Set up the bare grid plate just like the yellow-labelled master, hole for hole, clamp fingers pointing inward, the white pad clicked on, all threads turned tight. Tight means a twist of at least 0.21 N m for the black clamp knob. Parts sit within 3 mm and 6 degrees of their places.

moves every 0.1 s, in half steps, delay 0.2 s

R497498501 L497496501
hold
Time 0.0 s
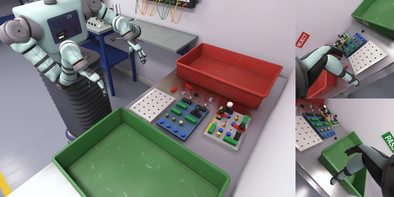C542 R441634416500600500583500445081t513490603i518589604m503590605e384647452 L484632479500600500417500555081t513510603i520411604m505410605e477622558

Li501500500
R498496499 Lm501500500
Li502500500m502500500
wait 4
R496496499
R496494488e498500480
R495492473e496498458
R491486448e495494437
R488480426e490488414
R489476407e479480391
R487474398e463470377
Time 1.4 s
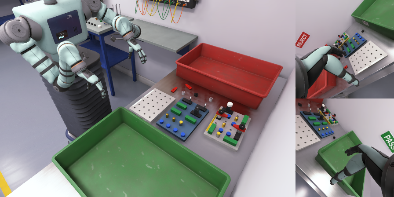C542 R440633410499600500583500445081t513490603i518589604m503590605e383647444 L484632480500600500417500555081t513510603i520411604m505410605e477622558

R486474408e462468393
R486478425e474472429
R490484450499500497500 L497498501
R495486473
R497492490
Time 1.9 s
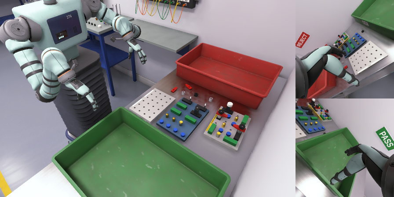C542 R438628385499600501583501445081t513490603i518589604m503590605e377639418 L484632479500600500417500555081t513510603i520411604m505410605e477622558

hold
R497498501
hold
R497498501 L497498501
R499508502e495508490 L497506501e513492505
R499524502e487520478 L499522502e528488512
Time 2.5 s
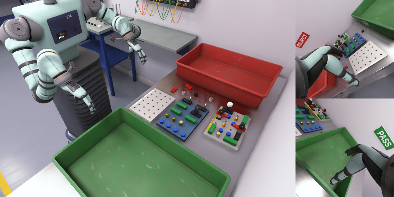C542 R437626381500600500583500445081t513490603i518589604m503590605e376638415 L484632479500600500417500555081t513510603i520411604m505410605e477622558

R500538500502500501500e481534470 L500538500e534496512
R501548498e474538465 L500548500e532504511
R500550500e471536462 L500550500e529510508
R497542501e472532460 L499542502e527512503
R497538501e472526458 L497538503e525514500
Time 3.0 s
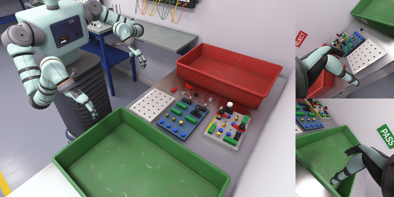C542 R437635381500600500583501445081t513490603i518589604m503590605e371644410 L484641479500600500417500555081t513510603i520411604m505410605e483622560

R497538501e468518453 L497538501501500503500e524512498
R497536503e464508447 L497536501e524510498
R497530503e460494439 L499532502500500500500e526506499
R497520501e460476433 L497522501e529498496
R497506501501500498500e462454440 L497506501498500499500e523484495
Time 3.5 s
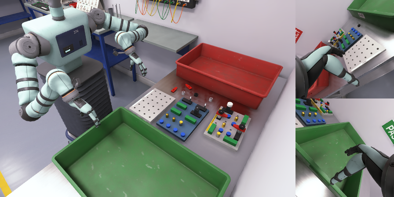C542 R437648381500600500583500445081t513490603i518589604m503590605e362651397 L484654479499600501417499555081t513510603i520411604m505410605e490625561

Re474458465 Le511482500
R497490503 L497494503
L496496505
hold
R500500500
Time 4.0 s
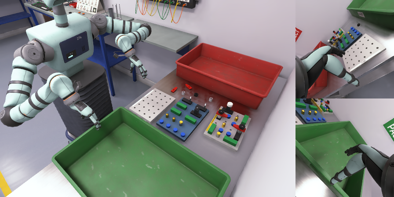C542 R437650381500600500583500444081t513490603i518589604m503590605e353643385 L484656479500600500417500555081t513510603i520411604m505410605e494622561

B502501494
B507504481
B512508465
B517512450
B521514440
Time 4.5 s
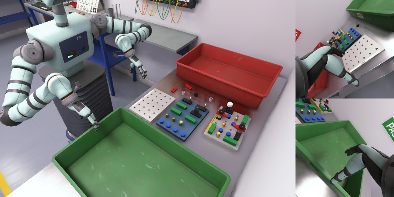C542 R435650379501600500582500442081t513490603i518589604m503590605e352643386 L484656476500600500418500557081t513510603i520411604m505410605e497622557

B524514435
B524514434
B522514438
B518512447
B514509460
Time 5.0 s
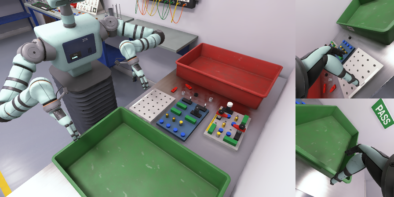C542 R418651367500600500567500426081t513490603i518589604m503590605e338643392 L488657451499600500433500574081t513510603i520411604m505410605e517622527

B508505476
hold
hold
hold
hold
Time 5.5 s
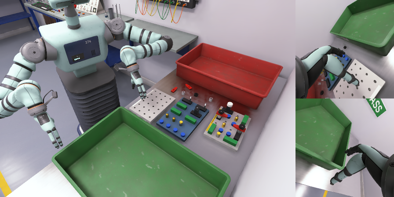C542 R407651362500600500557500418081t513490603i518589604m503590605e330643397 L486657437499600500443500582081t513510603i520411604m505410605e526622509

hold
hold
hold
hold
L508496494500504500500t500499500i500504501m500502500
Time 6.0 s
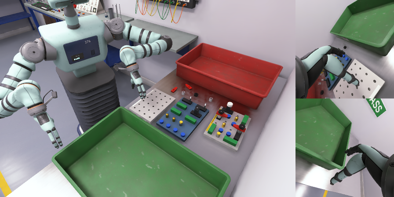C542 R407651363500600500557500418081t513490603i518589604m503590605e330643397 L486657437499600500443500582081t513510603i520411604m505410605e525622509

L522498485500510500500t500493501i500510501m500507500
L542498472500516500500t500488501i500514501m500512500
L560498458500522500500t500485501i500512500m500512500
L579498445498532499500t500487500i500511500m500512500
L591498435498538499500t500488500i500511500m500512500
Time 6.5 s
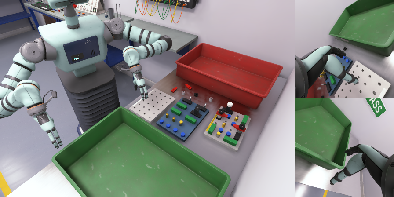C542 R406651363500600500557500418081t513490603i518589604m503590605e330643397 L491656433499600501448499586073t513504604i520421606m505417605e526623511

L599500429498538499500t500488500i500510500m500512500
L600504427496540499500t500494500i500505500m500505500
L597518430496540499500t500496500i500503500m500505500
L591534435496536499500t500501500m500501500
L574558446496528499500t500491499i500506499m500506499
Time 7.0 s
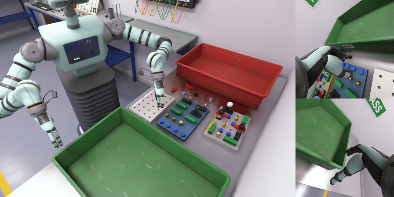C542 R406650363500600500557500418081t513490603i518589604m503590605e330643397 L515657415499600501480499598039t513486605i520436606m505434605e525625509

L555572460496522499500t500499500i500501500m500502500
L531574477499514497500t500491499i500504499m500505499
L514566490499506497500t500502500i500498500m500499500
L505546498
L500526500
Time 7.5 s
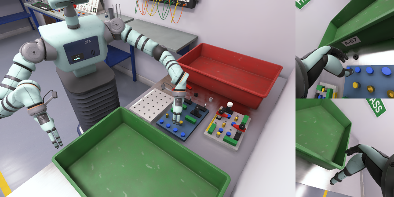C542 R407651363500600500557500418081t513490603i518589604m503590605e330643397 L534674401499600501505500600030t513482604i520439605m505438605e518631495

L499512502
L499504502
hold
hold
hold
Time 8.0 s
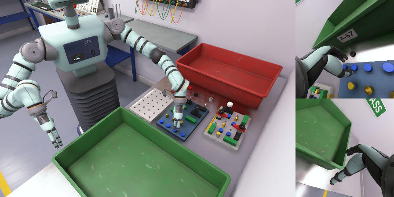C542 R406651363500600500557500418081t513490603i518589604m503590605e330643397 L535681401500600500506500600033t513483604i520438605m505437605e515635493

hold
hold
L497494503
L496492505
L499494504
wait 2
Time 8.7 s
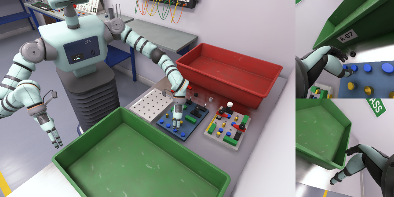C542 R406651363500600500557500418081t513490603i518589604m503590605e330643397 L534681401500600500506500600033t513483604i520438605m505437605e516635494

L499506502500502500500
L501518503
L501528503
L501534503
L501530504
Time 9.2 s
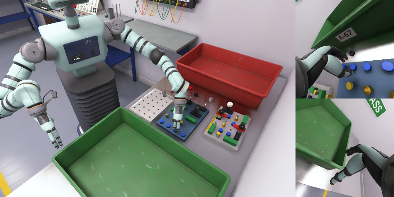C542 R406651363500600500557500418081t513490603i518589604m503590605e330643397 L535684401500600500507500600033t513483604i520438605m505437605e515635493

L499520504t500498500i500502500m500502500
L499510502t500495500i500504500m500504500
L499502502
Lt500499500i500501500m500502500
Lt500497500i500501500m500501500
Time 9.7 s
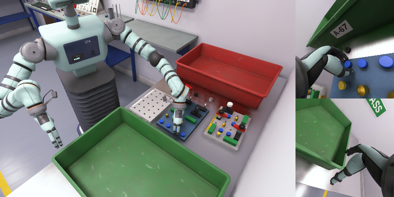C542 R406651363500600500557500418081t513490603i518589604m503590605e330643397 L535691401500600500507500600028t513481604i520440605m505440605e513638492

Lt500499500i500501500m500501500
Lt500496500i500504500m500504500
Lt500496500i500504500
Li500504500m500504500
Lt500497500i500504500m500504500
Lt500501500i500499500m500504500
Lt499500500i500501500m500500501
Lt500494498i500502499m500501499
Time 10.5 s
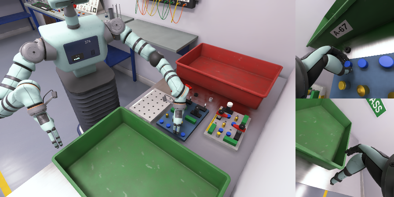C542 R406651363500600500557500418081t513490603i518589604m503590605e330643397 L535691401500600500507500600018t513476605i520446605m505446605e513638492

L497498503t501489497i499505499m500503498
Lt501491498i499504499
Lt501492498i499504499
Lt501492498i499505499
Lm500504499
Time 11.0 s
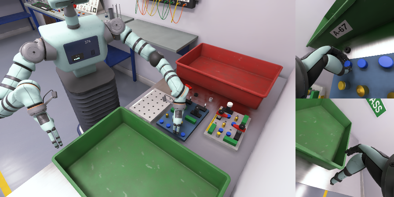C542 R406651363500600500557500418081t513490603i518589604m503590605e330643397 L535691401500600500507500600016t513474604i520446605m505446605e513639492

hold
L499496502t501491498
L499494502
L499490502t501490497
L499486504i500506498m500504498
L499484504
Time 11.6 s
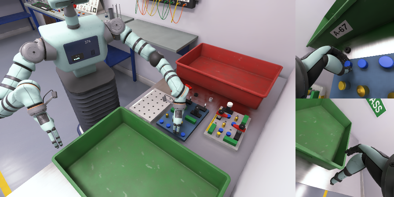C542 R406651363500600500557500418081t513490603i518589604m503590605e330643397 L535691401500600500507500600016t513474604i520446605m505446605e513638492

L499482502m500505498
L499476502t501490497
L499466504
L497454503t501489497
L494432506i498506498
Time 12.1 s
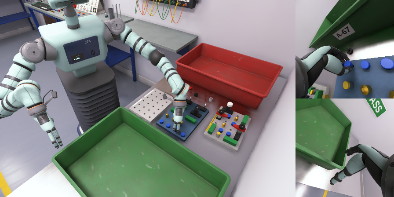C542 R406651363500600500557500418081t513490603i518589604m503590605e330643397 L535686401500600500507500600015t513474604i521446605m506447605e514637493

L487412512
L474400525
L454398533
L428418530
L407444524
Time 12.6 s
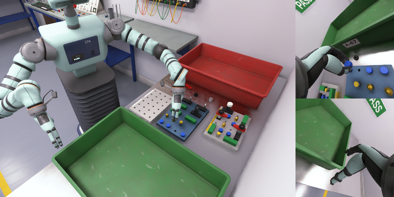C542 R406651363500600500557500418081t513490603i518589604m503590605e330643397 L531665404500600500506500600015t513474604i520446605m506447605e519630498

L388466511
L375482498
L376494492
L385502495t502488496
L407510510
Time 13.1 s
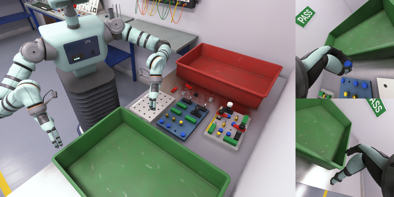C542 R406651363500600500557500418081t513490603i518589604m503590605e330643397 L503654407501600500506500600015t513474604i520446605m506447605e522626501

L433518527
L467528550
L499536570
L529546587
L549554594
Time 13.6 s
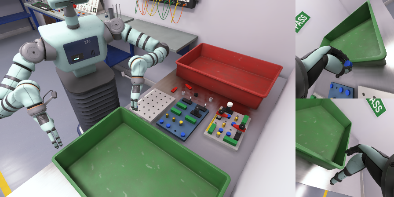C542 R406651363500600500557500418081t513490603i518589604m503590605e330643397 L484660414500600500506500600015t513474604i520446605m506447605e521629500

L555560590
L555566579
L541564557
L527558537
L514544520
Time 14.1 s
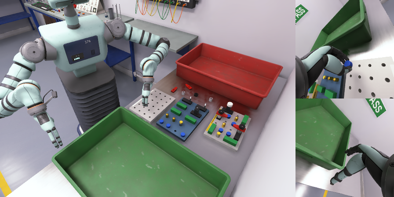C542 R406650363500600500557500418081t513490603i518589604m503590605e330643397 L497677437500600499507501600015t513474604i520446605m506447605e524633528

L504526508
L499512502
L499504502
hold
hold
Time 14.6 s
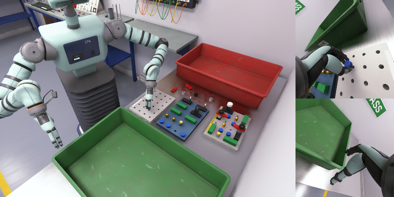C542 R407651363500600500557500418081t513490603i518589604m503590605e330643397 L500686440500600500507500600015t513474604i520446605m506447605e522637534

hold
L499498502
L501504503
L501508503
L499508502
L499508502t501489497m499505498
L499508502
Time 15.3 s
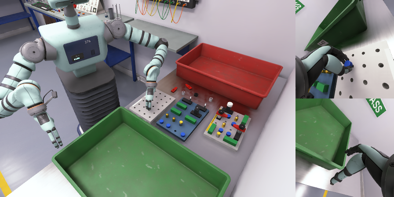C542 R407651363500600500557500418081t513490603i518589604m503590605e330643397 L500687440500600500507500600015t513474604i520446605m506447605e522637534

L497508501
L499508502
L499508502
L499506502
L499502502
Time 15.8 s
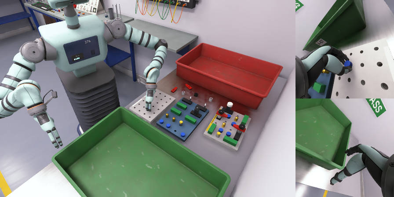C542 R406651363500600500557500418081t513490603i518589604m503590605e330643397 L500690440500600500507500600015t513474604i520446605m505447604e521639534

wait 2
Lt500494498i500504499m500503499
Lt500499500i500501500m500501500
Lt500501500i500499500m500499500
Lt500501500i500498500m500498500
Lt500502500i500498500m500497500
Lt500502500i500498500
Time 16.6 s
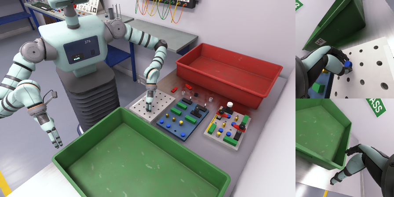C542 R406651363500600500557500418081t513490603i518589604m503590605e330643397 L500691440500600500507500600017t513475604i520445605m505446605e521640534

Lt500502500m500498500
Lt500502500
L497494501t500505500i500497500m500496500
L499492502i500497500
L500484500i500497500m501497500
L500472500
L506462494500496500500t500503500i500498500m501498500
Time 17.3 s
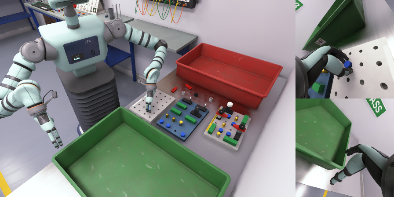C542 R406651363500600500557500418081t513490603i518589604m503590605e330643397 L500691440500600500507500600027t513480604i520441605m505441605e521639535

L523458478500486500500
L538460458500476500500
L556466437500466500500
L569474425500460500500
L576484419500456500500
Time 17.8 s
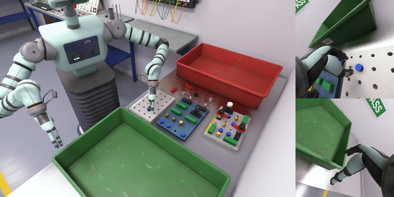C542 R406650363500600500557500418081t513490603i518589604m503590605e330643397 L505682435500600500497500600033t513484604i520438605m506438605e523636530

L579490416499454497500
L579494416499452497500
L576498419499454497500
L572500424499456497500
L563502431499460497500
